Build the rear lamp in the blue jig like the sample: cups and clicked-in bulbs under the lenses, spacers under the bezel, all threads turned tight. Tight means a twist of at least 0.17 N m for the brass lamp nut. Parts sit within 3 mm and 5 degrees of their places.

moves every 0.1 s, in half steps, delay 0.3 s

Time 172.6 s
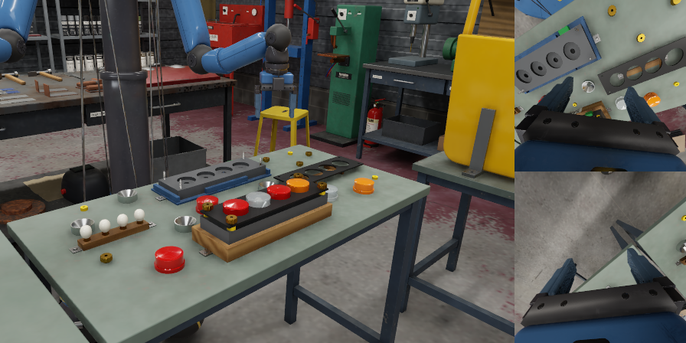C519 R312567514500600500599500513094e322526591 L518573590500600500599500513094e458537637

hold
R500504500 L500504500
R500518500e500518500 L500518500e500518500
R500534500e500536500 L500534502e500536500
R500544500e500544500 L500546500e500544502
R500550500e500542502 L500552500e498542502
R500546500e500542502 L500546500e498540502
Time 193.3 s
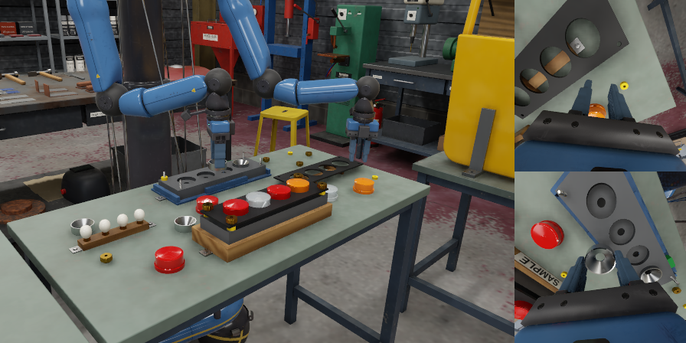C519 R475601561500600500477500597052e400559575 L590609597499600500600501492032e513553623

R487502516 L519506496
hold
L500498500
R500500500
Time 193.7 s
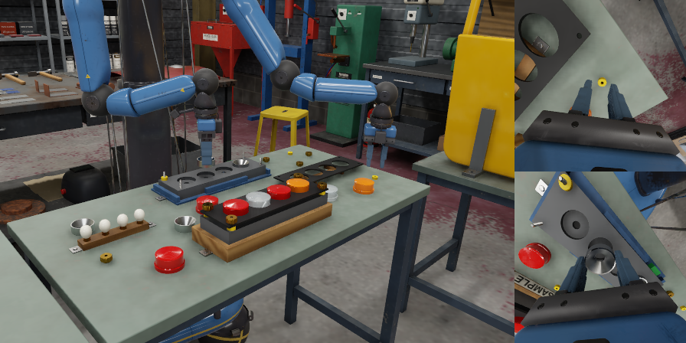C519 R467603570500600500486500599052e389561578 L602612595499600500598501480032e526545619

hold
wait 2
R500512498 L501520496
R501526496 L500538492
R500530498 L499540494
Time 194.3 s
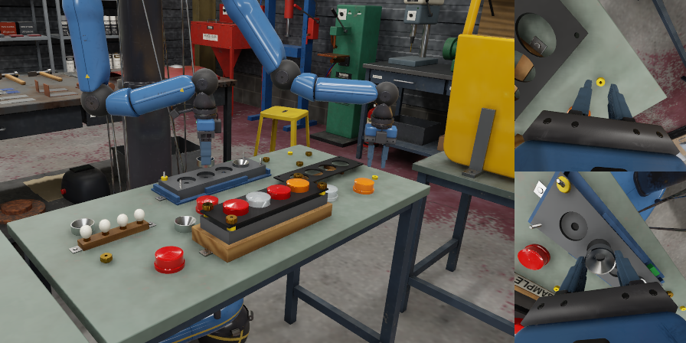C519 R467603570500600500486500599052e389561578 L602612595500600500598500480032e527545619

R500528500 L500534498
R500522500 L500522500
R500516500 L500512500498502500480
R500514500
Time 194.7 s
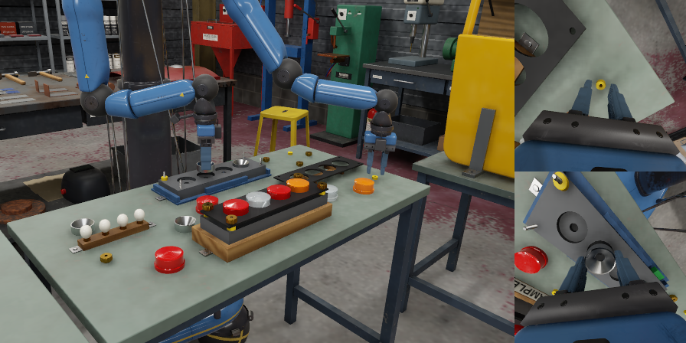C519 R467608570500600500486500599052e388561578 L602619594499600500598501480032e528544618

R500514500 L500502500500500500500
R500510500
hold
hold
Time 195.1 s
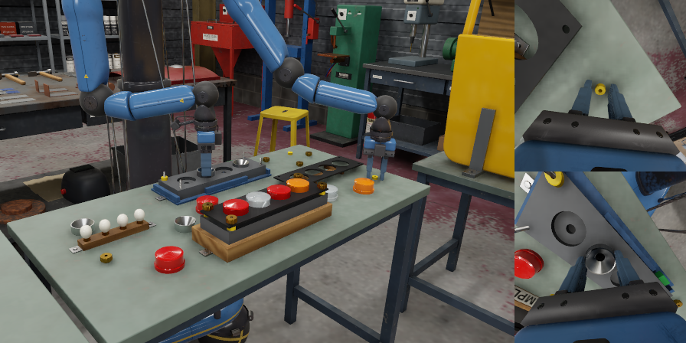C519 R467612570500600500486500599052e388561578 L602622594500600500598500479032e529543618

hold
L500500500500500500493
L500500500500500500504
hold
hold
R500502500500500500511
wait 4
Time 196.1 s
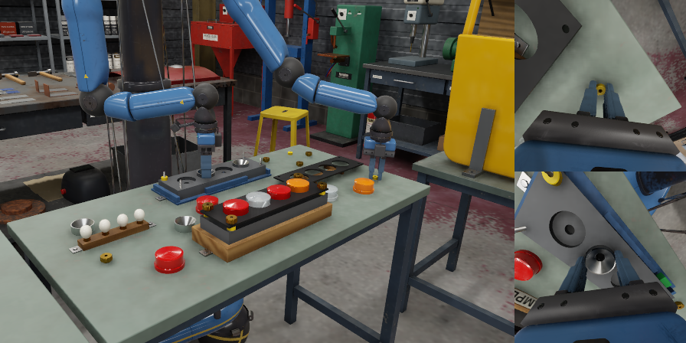C519 R467613570500600500486500599052e388561578 L603622593500600500598500479017e530543618

hold
R498490500 L498490502
R498474500 L498476502
R487464485 L484460501
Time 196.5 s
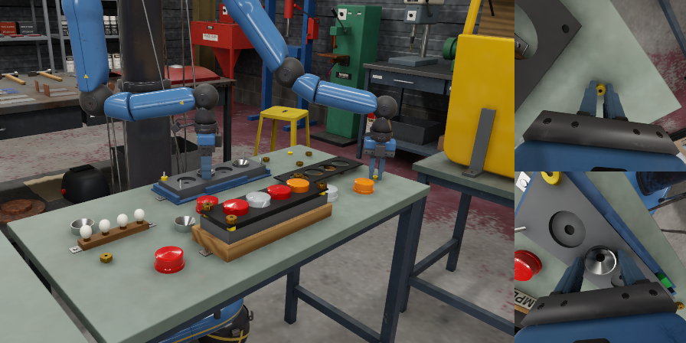C519 R467613570500600500486500599063e388561578 L603622593500600500598500479017e529543618

R467460463 L459444500
R448468445500502500507 L435448499
R438482433 L416464500
R433492428 L406478502
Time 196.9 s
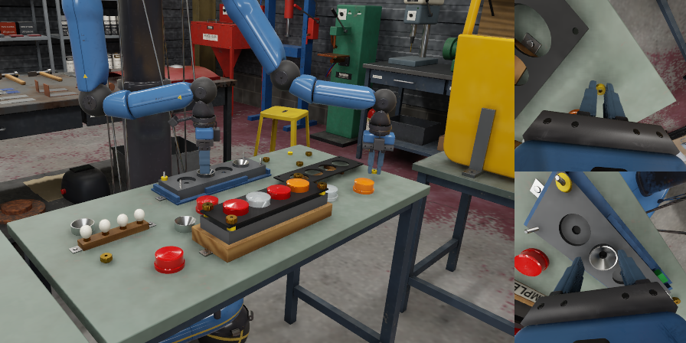C519 R465607567500600500486500599063e387561578 L600616594500600500598500479017e526545619

R433496426 L406484502
R435500426 L408484500
R435506426 L406486500
R435508426 L406486502
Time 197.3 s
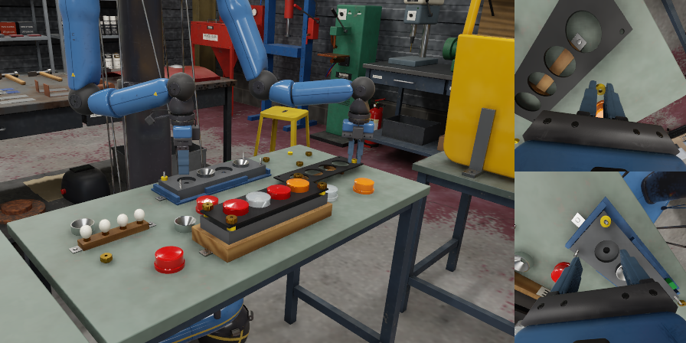C519 R451604552501600501487499599070e379560581 L581608594500600500598500479017e509554623

R435508426 L406486500
R435510426 L406488500
R433512426 L406488502
R433512426 L406488502
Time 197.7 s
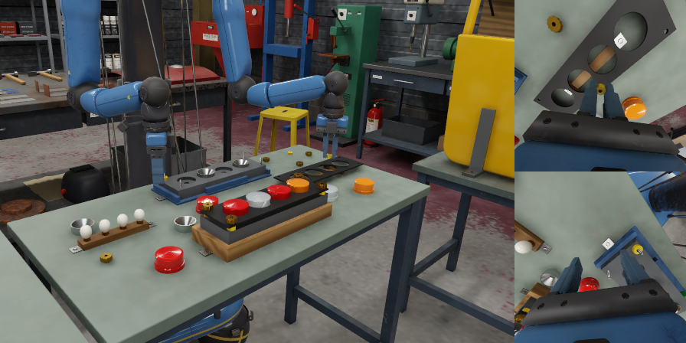C519 R437605536501600501487499599070e376560586 L561605594500600500598500479017e492559628

R435512426 L406490500
R435512426 L408490500
R436514424 L408492502
R436514424 L406492500
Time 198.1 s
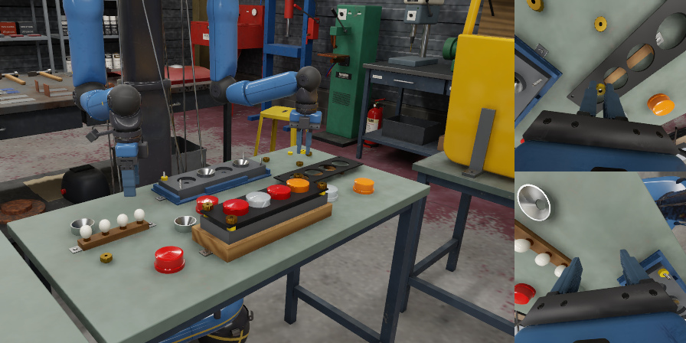C519 R422607520501600501487499599070e380560587 L540602594500600500598500479017e476561636

R437514426 L408492500
R447512438 L422494501
R462510456 L445498501
R479506473 L469500500
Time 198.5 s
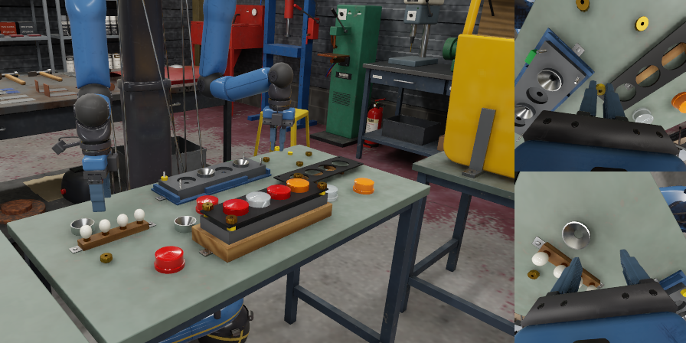C519 R408610504501600501487499599070e385561581 L519600594500600500598500479017e464559647

R492502490 L488500500
L498500500
hold
hold
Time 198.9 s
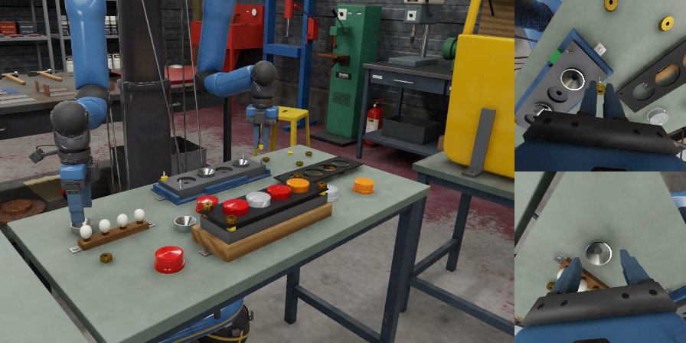C519 R401612495500600500487500599070e387560574 L508599594500600500598500479017e461556657

hold
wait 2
R501514496 L500514498
R501528494 L501526496
R501530496 L501530496
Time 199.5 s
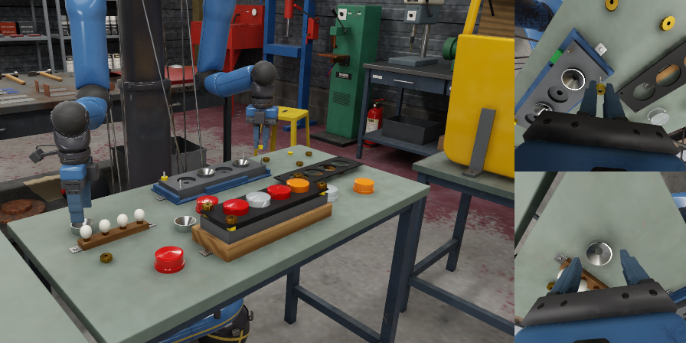C519 R401612495500600500487500599070e387560574 L508599594500600500598500479017e461556657

R500526498 L500528498
R500518500 L500522500
R500508500500500500477 L500514502
R500504500 L500508500
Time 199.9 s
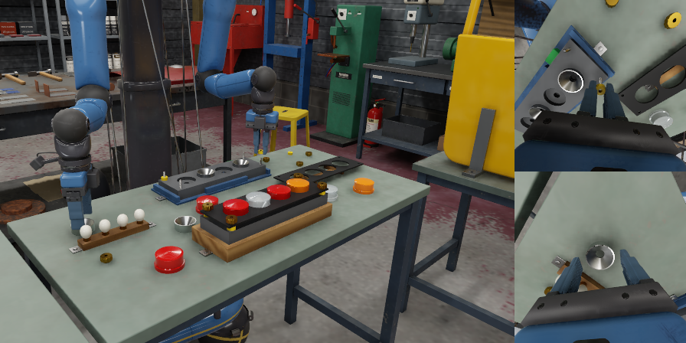C519 R401617495500600500487500599070e387560573 L509604594500600500598500479017e461556657

R500502500 L500506500
hold
hold
hold
